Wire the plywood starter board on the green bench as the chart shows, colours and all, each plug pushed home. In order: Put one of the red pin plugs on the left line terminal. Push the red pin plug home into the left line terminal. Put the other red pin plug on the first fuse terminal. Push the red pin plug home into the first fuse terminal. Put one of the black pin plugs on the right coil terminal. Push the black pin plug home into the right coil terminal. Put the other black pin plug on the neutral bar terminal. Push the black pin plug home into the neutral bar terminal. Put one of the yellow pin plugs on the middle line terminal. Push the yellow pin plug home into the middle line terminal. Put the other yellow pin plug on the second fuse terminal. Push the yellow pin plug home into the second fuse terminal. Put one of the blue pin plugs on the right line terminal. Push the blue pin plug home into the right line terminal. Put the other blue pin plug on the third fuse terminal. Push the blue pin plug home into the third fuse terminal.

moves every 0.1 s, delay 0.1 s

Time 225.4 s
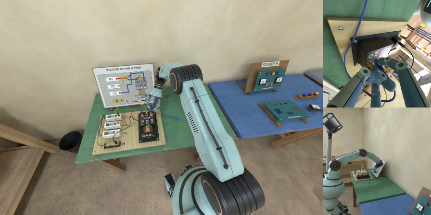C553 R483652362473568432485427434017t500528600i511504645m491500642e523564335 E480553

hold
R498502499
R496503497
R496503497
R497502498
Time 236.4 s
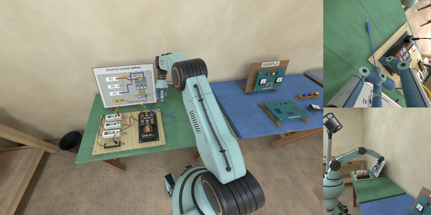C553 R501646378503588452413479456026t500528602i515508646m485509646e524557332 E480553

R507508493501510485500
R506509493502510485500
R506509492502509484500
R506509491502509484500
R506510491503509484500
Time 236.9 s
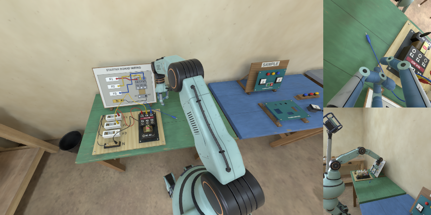C553 R505650374520586453404507473026t500528602i515508646m485509646e520557331 E480553

R506510492504509485500
R506510492505508485500
R506510491505508484500
R505510492506508485500
R505510492506508485500
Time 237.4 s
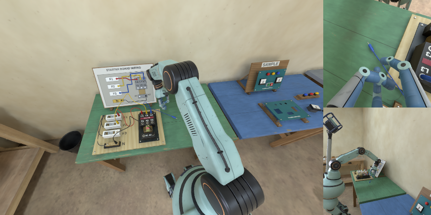C553 R509655369537582456408537491026t500528603i515508646m485509646e516558330 E480553

R506510492507507484500
R506511492508506484500
R505511492508506485500
R504510493509506486500
R504510494510505486500
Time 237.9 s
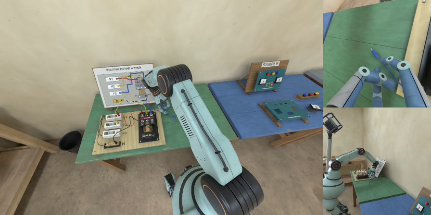C553 R513662365556574462424564511026t500528602i515508646m485509646e510561328 E480553

R504510494511505487500
R505510495510505488500
R504510496508503490500
R502507497505502494500
R501502499
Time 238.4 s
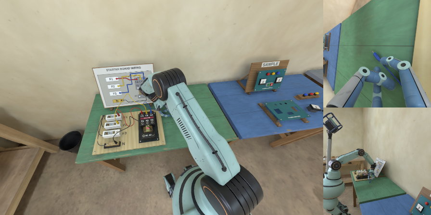C553 R515666363567567469438574527026t500528602i515508646m485509646e507564328 E480553

hold
hold
R512504496500501500500
R523509493500502500500
R522511494500502500500
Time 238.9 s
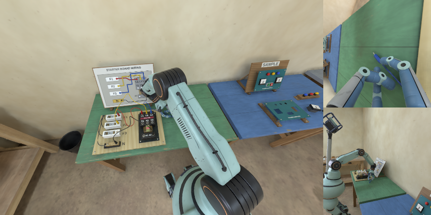C553 R519668362567567468439574529026t500528602i515508646m485509646e507564328 E480553

R513511496500502500500
R506508498
hold
hold
hold
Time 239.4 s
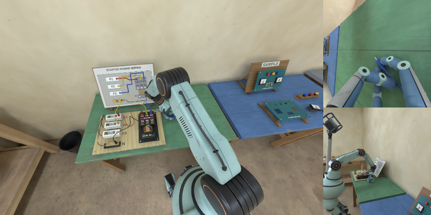C553 R524671360566567467440574530026t500528602i515508646m485509646e510565330 E480553

hold
hold
hold
R499501500
R499503500500501500500
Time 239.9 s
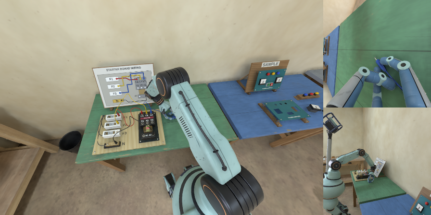C553 R524672360566567467440574530026t500528602i515508646m485509646e510565330 E480553

hold
R500502501
Ri500501501
Rt500500499m499502501
Ri501503502m498503502
Rt500500501i501504502m498504502
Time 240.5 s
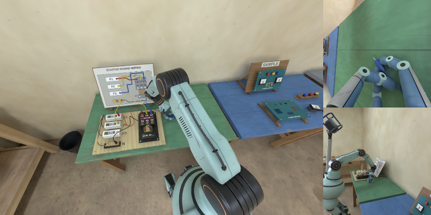C553 R524672360566567466440574530025t500528602i515507646m486508646e510566330 E480553

Rt500500501i496500500m504500500
Ri493497497m507497497
hold
Rt500500499i495499497m505499497
Ri495500498
hold
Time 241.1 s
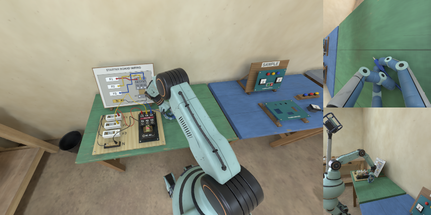C553 R524672360566567466440574530021t500528603i512506646m488506646e510566330 E480553

hold
Rt500499499
Rt500499500
Rt500499500
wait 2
R500498500t500501500
R500496500
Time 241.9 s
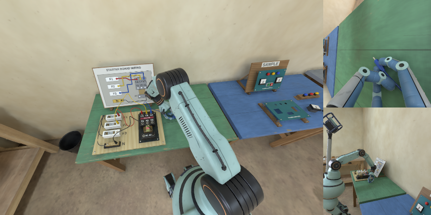C553 R524672360566567466440574530020t500527602i512506646m488506645e510566330 E480553

R500493500t500501501
R500491499
R500488499
R500487500t500500498
R500491500
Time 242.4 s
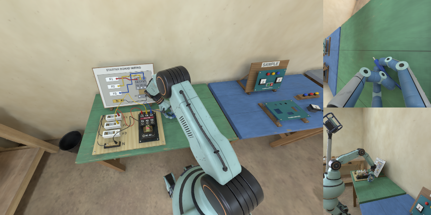C553 R524668360566567467440574530021t500528603i512506646m488506645e510562329 E480553

hold
hold
hold
Rt500500501i484492490m516492490
hold
Rt500500502i485493491m515493491
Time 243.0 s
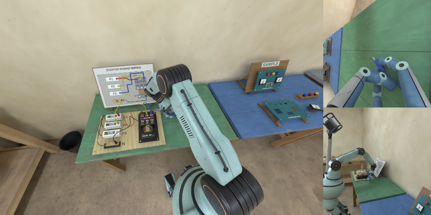C553 R524666360566567466440574530020t500528601i511506645m488506645e511561328 E480553

Ri486498493m514498493
hold
Rt500500498
hold
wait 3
R499486500
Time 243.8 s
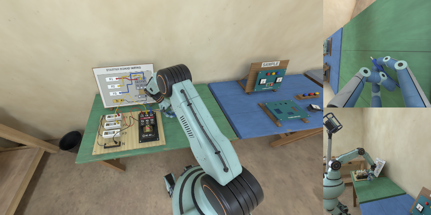C553 R524666360566567466440574530018t500528600i511501644m489501643e511561328 E480553

R498470500502501500500
R497458499506505500500
R495453497510509499500
R491451496512511499500
R488452495512512500500
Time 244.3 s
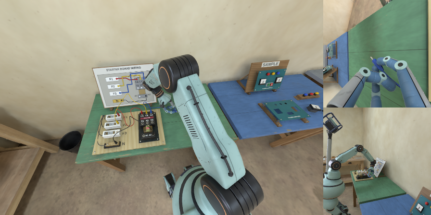C553 R522647360564571469444570544018t500528600i511501644m489501643e514544320 E480553

R486454494513512500500
R484457494513512499500
R481460492513512499500
R479462492513513499500
R477465491513512500500
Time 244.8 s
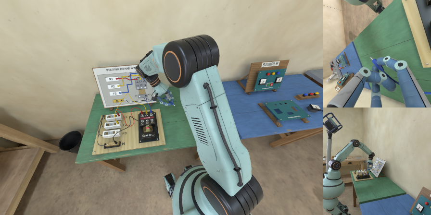C553 R514625356558577474456557569018t500528600i511501644m489501643e516531310 E480553

R475468490512512500500
R473470489512512499500
R472472489513512499500
R471475489513512500500
R470478488513512500500
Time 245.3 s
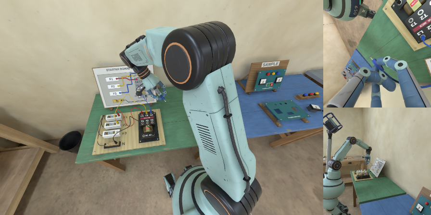C553 R499607351553583482474537589018t500528600i511501644m489502643e516523299 E480553

R468481487513512500500
R467484487513512500500
R467486487513512500500
R467489487513512499500
R467492487513512499500
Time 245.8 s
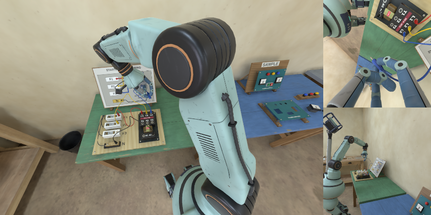C553 R482597344550586492496512599018t500528600i511501644m489502643e512521293 E480553

R466495487513512500500
R467497487513512500500
R467500487513512500500
R467504488513512500500
R468507488514512500500
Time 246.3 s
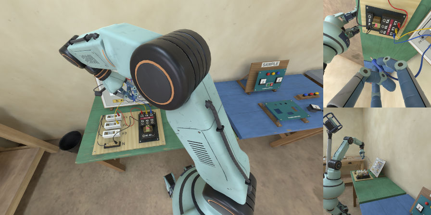C553 R462595337551586503521484597018t500528600i511501644m489502643e501526289 E480553

R469510488514512500500
R470512488513511500500
R471515488513511499500
R472519489513512499500
R473522490514512500500
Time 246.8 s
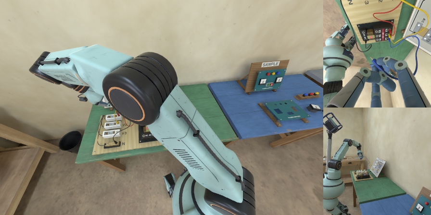C553 R445601330554583514541460582018t500528600i511501644m489501643e488535286 E480553

R475525490514512500500
R478528491513511500500
R479531492513511500500
R481535493514512500500
R484538494514512500500
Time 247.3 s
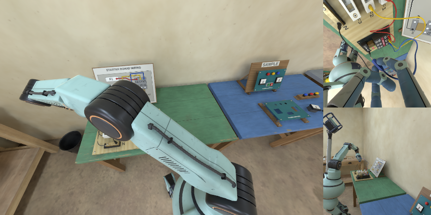C553 R433615326558579521555443561018t500528600i511501644m489501643e477547284 E480553

R486541495513511500500
R488544495513511500500
R492543497511510500500
R495539498509507500500
R498531499505503500500
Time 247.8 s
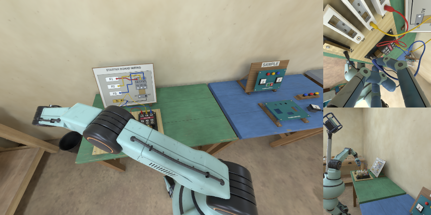C553 R426639324564572527565431530018t500528600i511501644m489501643e465569282 E480553

R499524499
R500513500
hold
R500500500
hold
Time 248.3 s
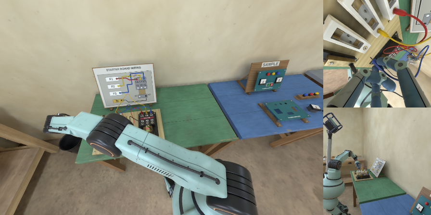C553 R426647323564571528566430527018t500528600i511501644m489501643e464574282 E480553

R499501500
R495508503500500498500
R491518506501500496500
R494521505501500496500
R502517501501500496500
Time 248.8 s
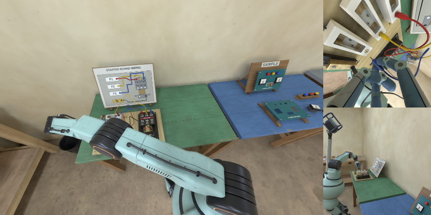C553 R424651325566569528564428527018t500528600i511501644m489502643e462583282 E480553

R504509500
hold
R500501500
hold
hold
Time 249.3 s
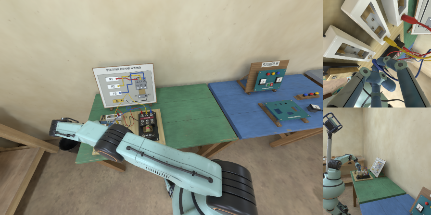C553 R424656325569567529561425526018t500528600i511501644m489502643e461590282 E480553

hold
hold
hold
hold
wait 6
R503501499
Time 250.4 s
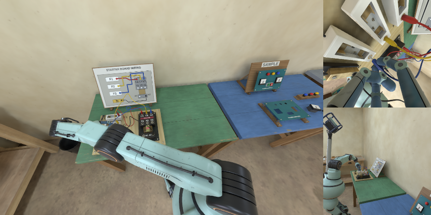C553 R424656325569567529561426526018t500528600i511501644m489502643e461590282 E480553

R505503499
R505503499
R504502499
R502502499
hold
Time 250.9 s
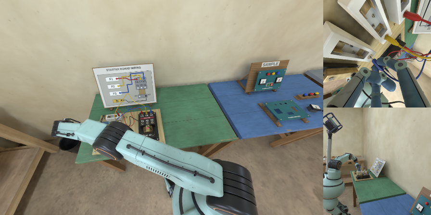C553 R426657324569567529561425526018t500528600i511501644m489501643e462585282 E480553

R499502500500500499500
R498502501
hold
R500501500
hold
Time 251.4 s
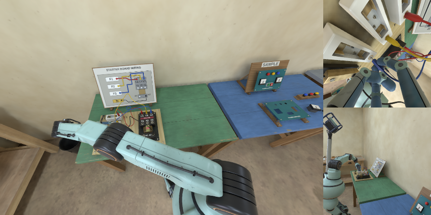C553 R426657325569566529561425526018t500528600i511502644m489502643e461588282 E480553

hold
hold
R501504500499500501500
R501506500
R500506500
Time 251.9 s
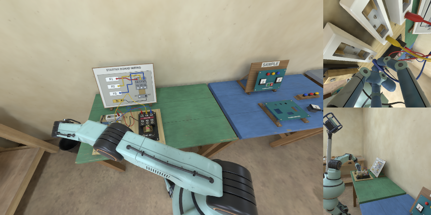C553 R426658324569567529561426527018t500528600i511503644m489502643e461587283 E480553

R500507500499500500500
R500506500
hold
hold
hold
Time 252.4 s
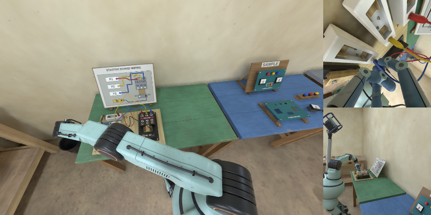C553 R426659324569567528561426527018t500528600i511504644m489503644e461589283 E480553

Rt500499499i507504499m493504499
R501504501t500499500
Ri507504499m492504499
Rt500500501i508504500m492504500
Rt500501501i501502502m499502502
Rt500501502i498500503m503501503
